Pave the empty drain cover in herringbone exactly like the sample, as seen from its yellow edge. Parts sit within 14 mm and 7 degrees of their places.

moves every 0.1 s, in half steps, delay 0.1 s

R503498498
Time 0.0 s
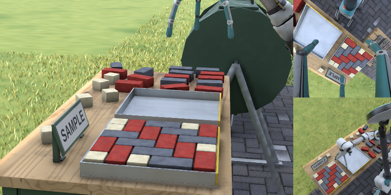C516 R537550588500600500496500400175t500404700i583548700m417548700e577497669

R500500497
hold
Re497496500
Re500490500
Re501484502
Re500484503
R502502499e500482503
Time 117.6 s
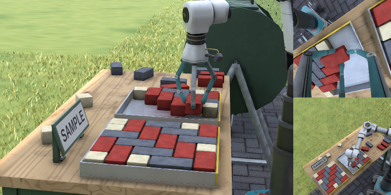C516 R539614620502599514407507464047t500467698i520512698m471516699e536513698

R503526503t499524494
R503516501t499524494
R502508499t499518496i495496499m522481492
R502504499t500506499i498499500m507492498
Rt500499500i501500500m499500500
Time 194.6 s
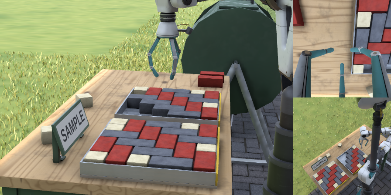C516 R525608703502600499437501422065t500461699i534520699m466519699e611528738

R580496601503498501500e617538481
R580496601e609534476
R581496603501498502500e605526472
R581498603e592522470
R579498604e585516470
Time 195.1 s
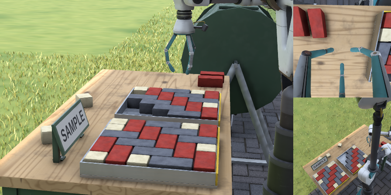C516 R541607726501600499438500421065t500461699i534520699m466519699e634535733

R581498603503500501500e575516469
R579498604e564514471
R579498600503498501500e558510472
R574500596e548508476
R564506583501498502500e537506480
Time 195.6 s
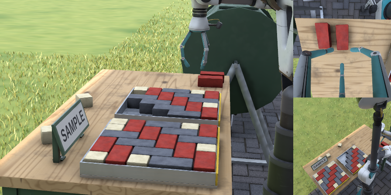C516 R558608748501600500439500421065t500461699i534520699m466519699e649537726

R552514567e524506486
R538518547
R524520528
R511514514
R505508504
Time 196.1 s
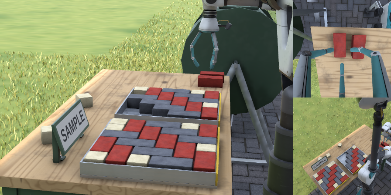C516 R567611760500600499439499421065t500461699i534520699m466519699e653538724

hold
R500500496
hold
hold
hold
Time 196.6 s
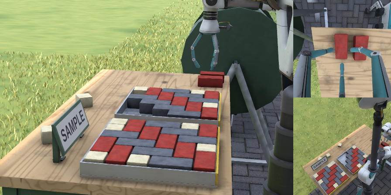C516 R568612761500600500439500421065t500461699i534520699m466519699e653538724

hold
hold
R499498498
R497498499
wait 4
R499506498
R498514501
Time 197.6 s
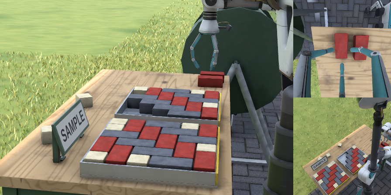C516 R567612761500600500439500421065t500461699i534520699m466519699e653538724

R499528503
R499534503
R503534501e492510502
R502524499t500502500i498499500m502499500
R501514497t500508500i493496500m507496500
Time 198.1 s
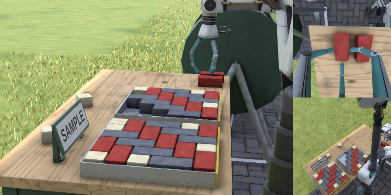C516 R567619762500600500439500421065t500461699i534520699m466519699e652539724

R499506498501498502500t500511500i490494500m510494500
Rt500502500i498498500m503499500
Rt500510498i487492497m511494497
R501500497t500520494i474484491m523487492
Rt500526492i468480488m529483489
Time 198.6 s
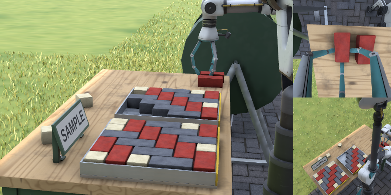C516 R567620762500600500440500420053t500467699i529518699m473515699e652539724

Ri469479489m528484490
Rt500523494
Ri470478489
Rm527485491
R500494496
R501492497
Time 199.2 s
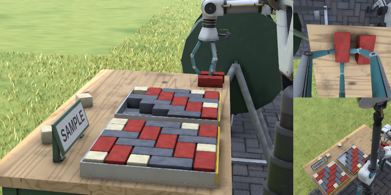C516 R567620762500600500440500420050t500468698i528518699m475515698e652539724

R501488497i471477489
R501482497
R501474497
R500466496
R493454488502494499500i469477488m524486491
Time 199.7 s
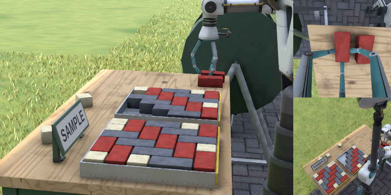C516 R567618762499600500440500420050t500468698i529517699m476514698e653538724

R485442472501486497500e488498507
R468434447501476497500
R452434421499470498500
R442442400499466498500
R436452389499464498500e454486525
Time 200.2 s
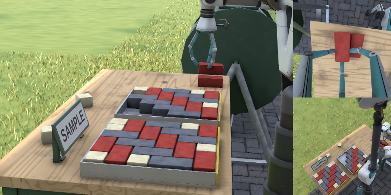C516 R561607753500600500451500413049t500468698i529517699m476514698e650536726

R433464384499464498500e448492527
R430474384499464498500i470476488m523486493e436494529
R431484383499464498500e430486531
R431492383499464498500e421482531
R433494384500464500500e417482529
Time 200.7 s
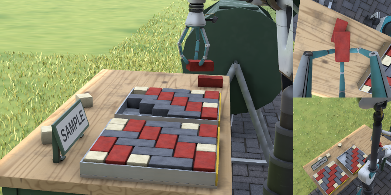C516 R547601728501600501476501403049t500468698i529517699m476514698e637534732

R433496384500464500500
R433494384500464500500
R431496383499464498500
R433494384499466498500t501524493i470475487m523487492
R433496384499466498500
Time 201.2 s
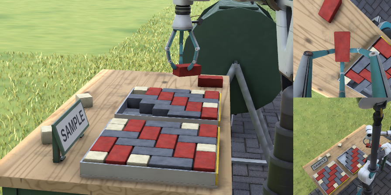C516 R532602704501600501502501400049t500468698i529517699m477514698e614527738

R434494383500464500500
R434494383500464500500t501524493i469476487m521487493
R434494383500464500500
R433494384500464500500e362464476
R434496383502464499500e362462464
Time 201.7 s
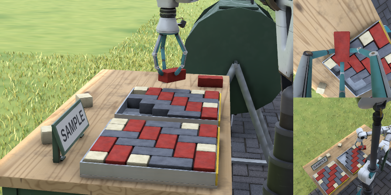C516 R517602680502600502528501404049t500467698i529516699m477514698e584520736

R434494383502464499500e363460454
R434494383500464500500
R433494384500464500500i468475487m520488494
R433494384500464500500
R435496385501464502500t501525493e385478422
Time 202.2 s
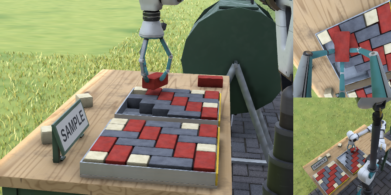C516 R503602656502600503553501415049t500467698i529516699m476514698e554513723

R437496388501464502500
R442498397501466502500
R453502414500468500500
R464508433500472500500t501525493m519488494
R479510457500480500500
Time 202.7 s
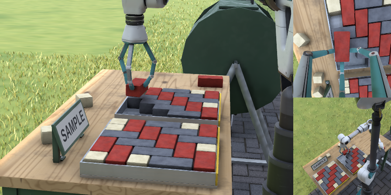C516 R490603634501600503572501431049t500467698i529516699m476514698e535511707

R487508475501488502500
R496504489501494502500
Rt501525493m518489494
hold
hold
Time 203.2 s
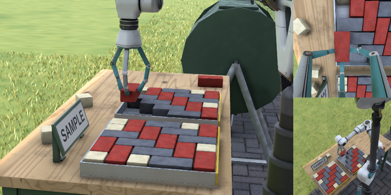C516 R487605630501600503578502437049t500467698i529516699m476514698e532512704

hold
Rt501525493i469475486m517489495
R504494500
R506494499
Rt501525493
Rt501524493m517490495
Rt501525493m516490495
Rt501525493
Rt501525494
R502498496t501525494m516490496
R502504496500500500500t501525494
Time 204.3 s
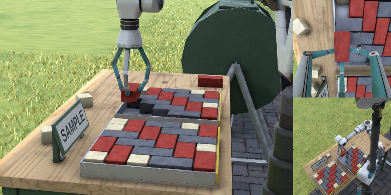C516 R488605630500600503578502437050t500467698i529516699m476513698e533512705

R502516496498500501500t501525493i469474486
R502528499t501525493
R503538501t501524493i470474486
R503542501t501524494
R503538501t501524493i470473486m516491495e496520498
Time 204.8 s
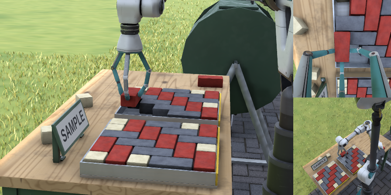C516 R488611630500600502578501437050t500467698i529516699m475513698e533516705

R503528501t501525494e500514500
R503518501t501524494i471473487e500508500
R502508499e500502500
R502508499500500500500t501512497i485486495m508495498
Rt500501500i499500500m500500501
